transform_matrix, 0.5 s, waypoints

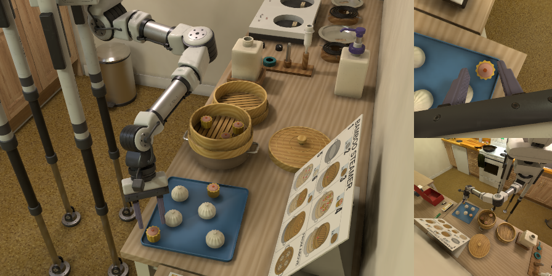R 391 -613 74, 9 -41 -91, -97 -24 1, 46. Base. Camera 537 -1369 972, 0 77 -64, 100 -3 -3
matrix: 0.219 -0.971 0.094 0.391 -0.880 -0.238 -0.410 -0.613 0.421 0.007 -0.907 0.074; gripper: 0.046
base: 0.000 0.000 0.000

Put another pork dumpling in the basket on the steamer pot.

matrix: 0.219 -0.971 0.094 0.391 -0.881 -0.238 -0.409 -0.613 0.420 0.007 -0.908 0.030
